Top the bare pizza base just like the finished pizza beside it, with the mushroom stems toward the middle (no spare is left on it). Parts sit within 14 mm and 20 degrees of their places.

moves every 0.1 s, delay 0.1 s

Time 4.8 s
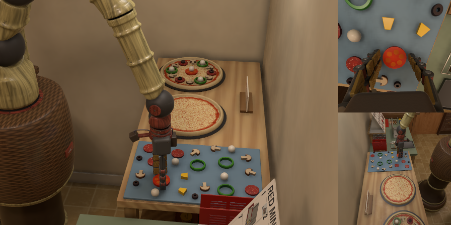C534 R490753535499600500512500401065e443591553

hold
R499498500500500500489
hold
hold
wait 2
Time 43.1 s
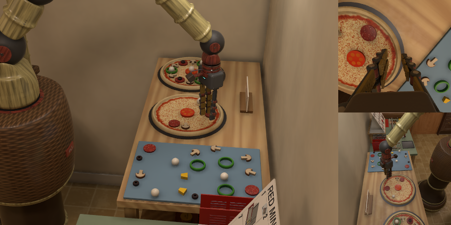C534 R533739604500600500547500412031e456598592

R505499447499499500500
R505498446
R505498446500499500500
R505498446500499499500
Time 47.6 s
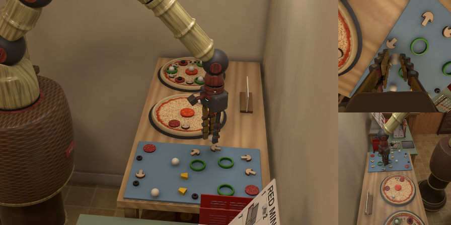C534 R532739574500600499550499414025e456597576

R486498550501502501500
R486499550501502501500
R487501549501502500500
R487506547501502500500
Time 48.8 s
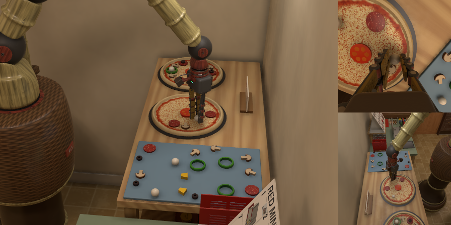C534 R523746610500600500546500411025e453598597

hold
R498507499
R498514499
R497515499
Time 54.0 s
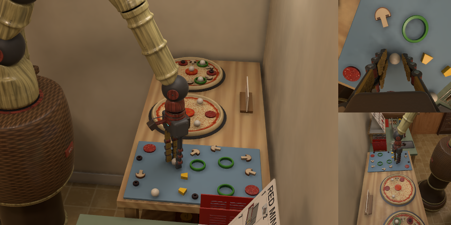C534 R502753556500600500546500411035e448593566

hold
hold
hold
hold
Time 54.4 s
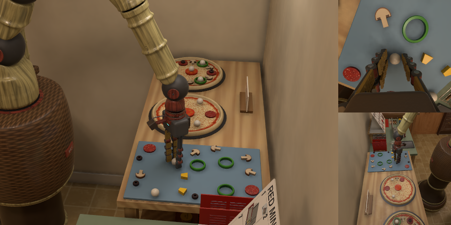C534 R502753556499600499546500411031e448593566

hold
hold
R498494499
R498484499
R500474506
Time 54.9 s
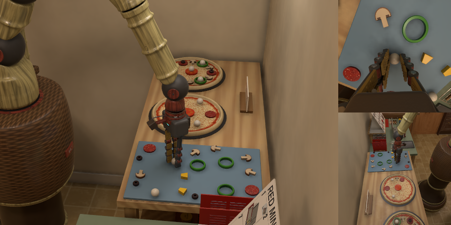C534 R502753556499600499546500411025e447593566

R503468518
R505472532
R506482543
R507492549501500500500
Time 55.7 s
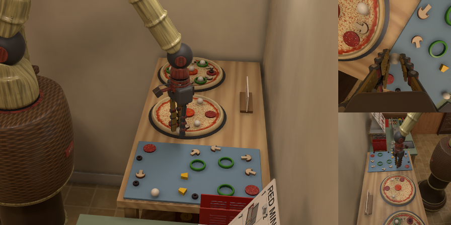C534 R506739582500600499546499411025e443586583

R507498551
R507499551
R508499551
R507501550
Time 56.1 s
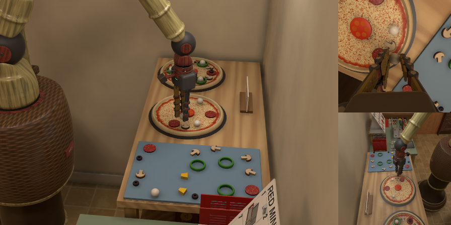C534 R510739607500600499546499411025e445588595

R508504549
R506510540
R503515526
R501513513
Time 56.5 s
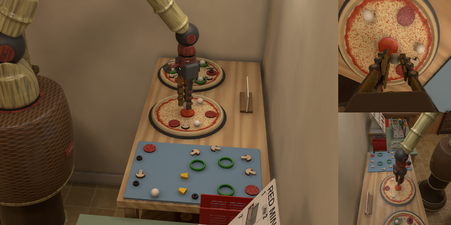C534 R513742627500600499546499411025e447593606

hold
hold
R498498498
hold
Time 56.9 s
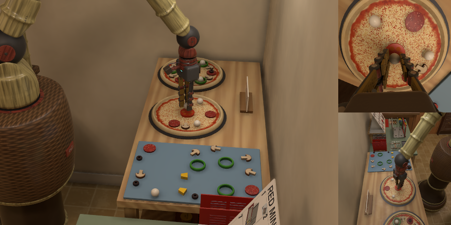C534 R514746631500600499546499411025e449596608

hold
R500507500
R500514500
R499512499
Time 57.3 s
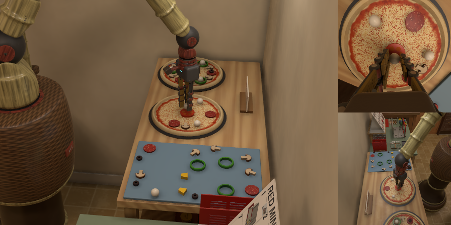C534 R514747631500600500546500411025e449597608

hold
hold
R498498499
hold
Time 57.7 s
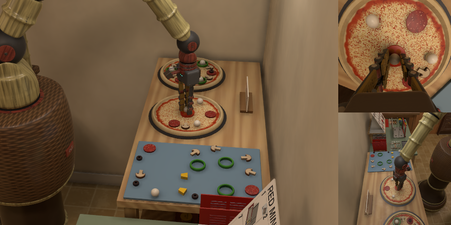C534 R514750631500600500546500411025e451599609

hold
R500498500
hold
hold
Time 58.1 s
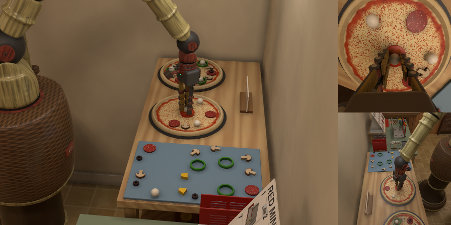C534 R514750631500600500546500411025e451599609

hold
R499498499500500500510
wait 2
R498498500
hold
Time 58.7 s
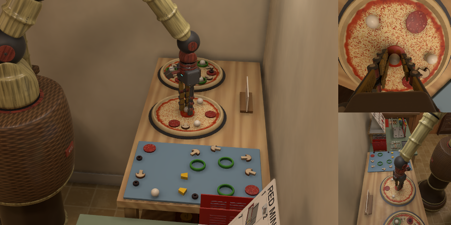C534 R514750631500600499546500411033e451599609

hold
R499491499
R499478499
R497470490
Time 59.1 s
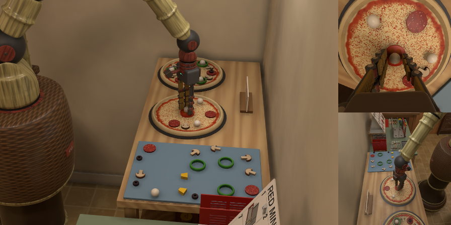C534 R514748631500600499546500411035e450599609

R492473473
R488483457500499500500
R487491449500498500500
R486496447500498501500
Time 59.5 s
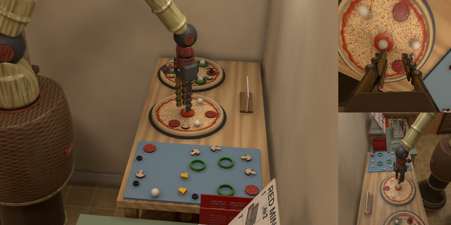C534 R511739618500600500547500412035e445590602

R486498447500498501500
R485499447499497500500
R485499447
R485498447499498500500
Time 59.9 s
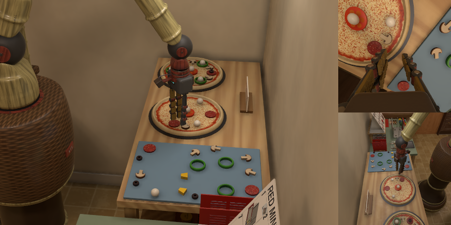C534 R505739596500600500550500413035e443586590

R486498447499498500500
R485499446499497500500
R486498446
R486498447499498500500
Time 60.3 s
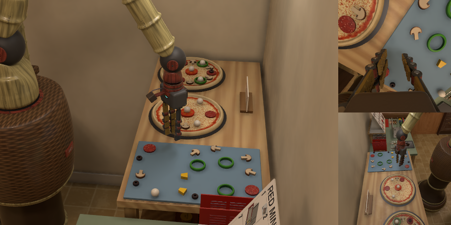C534 R500739574500600501553501415035e440583578

R486498447499498500500
R485498447499497500500
R486498446
R486499446499498500500
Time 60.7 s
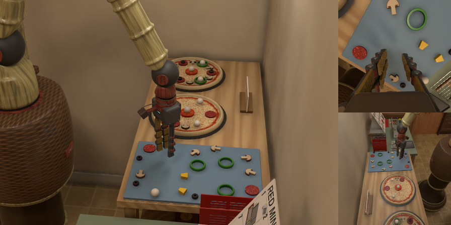C534 R494739552500600501556501417035e437582566

R486499446499498500500
R486501447499497500500
R487505449
R489511458498498500500
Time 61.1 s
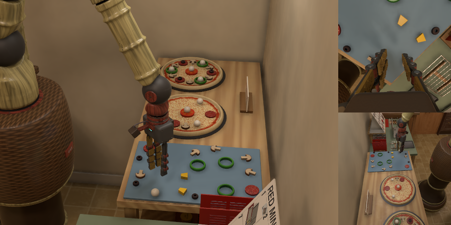C534 R488740530500600501558501419035e434583554

R492516472498498500500
R496514486
R498507496
hold
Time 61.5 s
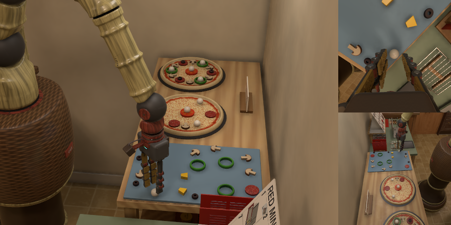C534 R486745519500600500560500420035e435587546

hold
R500498501500500500500
hold
hold
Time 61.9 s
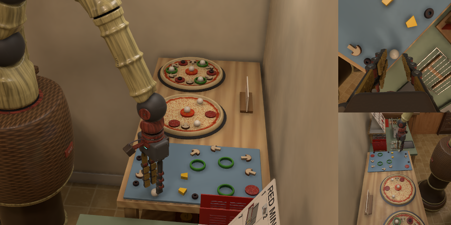C534 R486746519500600500560500420035e435588545

R499503501
R499508502
R499512502
R500512501
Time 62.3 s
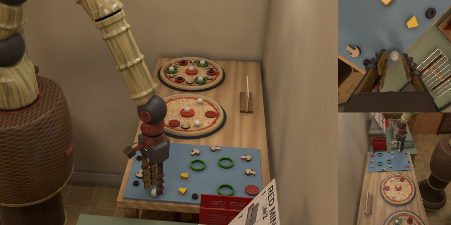C534 R486748520500600500560500420035e436589545

R499509501
R499505500
hold
hold
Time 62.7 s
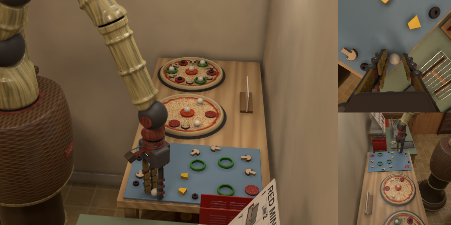C534 R486752520500600500560500420035e439592544

hold
R499499501
hold
R499499502
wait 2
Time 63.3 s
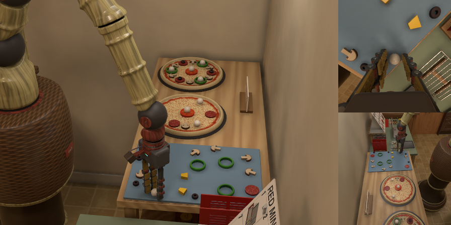C534 R486753520500600500560500420035e439592544

hold
R499499500500500500489
hold
hold
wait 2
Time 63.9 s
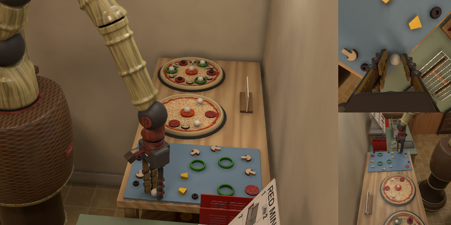C534 R486753520500600500560500420030e439592544

hold
R499493501
R499484501
R500474507500498500500
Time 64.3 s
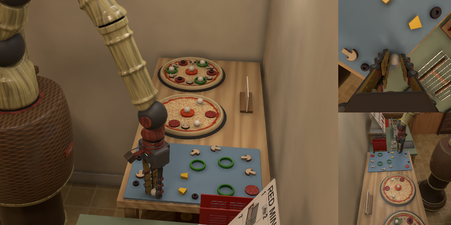C534 R486752520500600500560500420024e438592544

R500468520500495500500
R501471535500493500500
R502482548500491500500
R502492554500489500500
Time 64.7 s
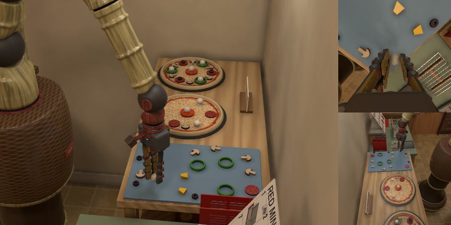C534 R486741528500600500565500424024e433584551

R503497556500488500500
R503498555501488500500
R502499555501488500500
R501499555501489500500
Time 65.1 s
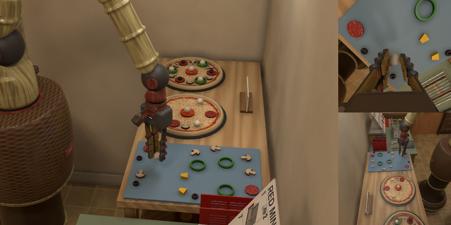C534 R488739551500600499576499435024e433580564

R502499555501489500500
R502499555501488500500
R502499555501488500500
R502499555502488500500
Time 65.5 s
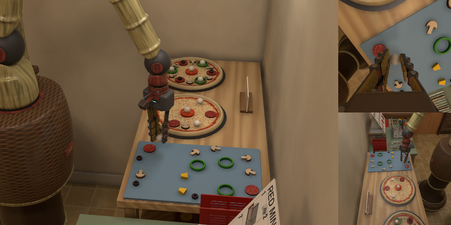C534 R489739574500600498586499449024e434580577

R502499555502488500500
R502499554501489500500
R502499555501489500500
R502499555501488500500
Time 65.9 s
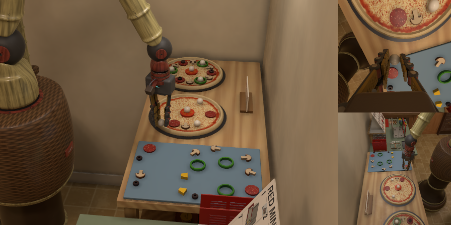C534 R490739597500600499593499464024e435581590

R502499555501488500500
R503501554501489500500
R502505552502489500500
R502511543502489500500
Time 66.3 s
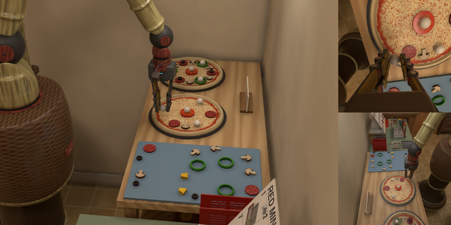C534 R491739620500600498598500480024e435583602

R501516529501490500500
R500515514501493500500
R499507504
hold
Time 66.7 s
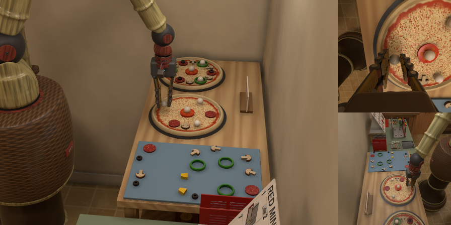C534 R492746634500600499600500494024e438589610

R499498499
hold
hold
hold
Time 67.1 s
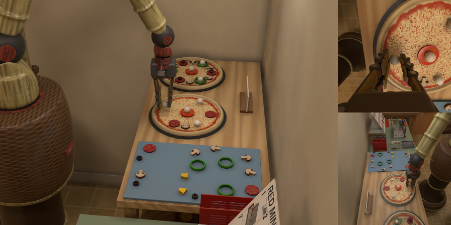C534 R492746634500600500600500494024e438589610

R499498498
hold
hold
R499498499
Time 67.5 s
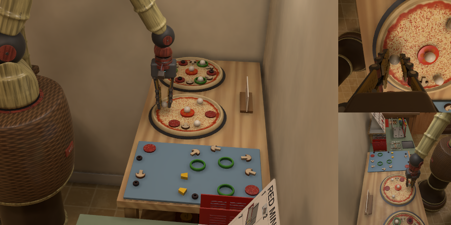C534 R492746634500600500600500494024e438589610

hold
R499500499500499500500
R499506499
R499513499
R499513499
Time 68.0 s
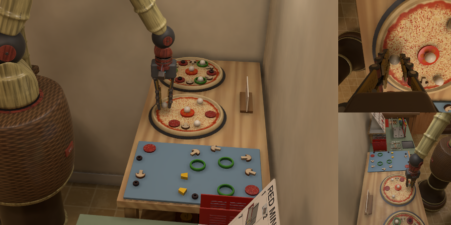C534 R492747634500600500600500495024e439590610

R498509499
R498503499
hold
hold
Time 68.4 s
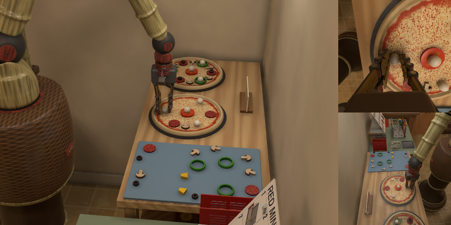C534 R492752634500600500600500495024e441593611

hold
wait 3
R499498499500500500507
hold
hold
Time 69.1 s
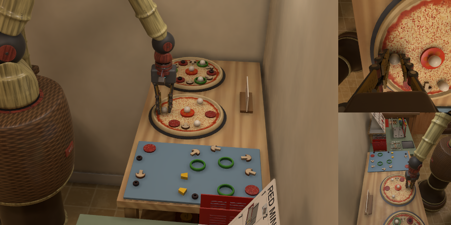C534 R492752633500600500600500495024e441593611

hold
hold
hold
R499490499
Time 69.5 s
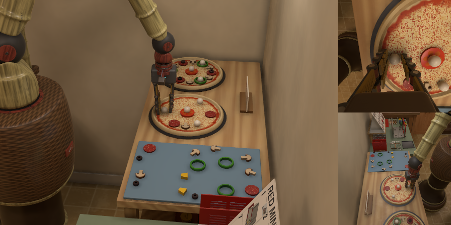C534 R492752633500600500600500495031e441593611

R499477499
R497469491
R492471475
R489478459
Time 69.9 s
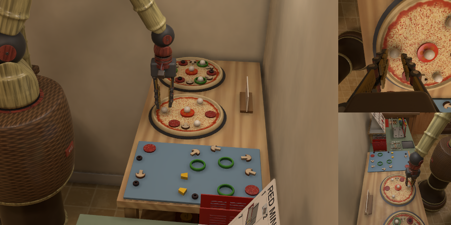C534 R492745632500600500600500495031e438588609

R489488449
R488495445
R487498445
R487498445
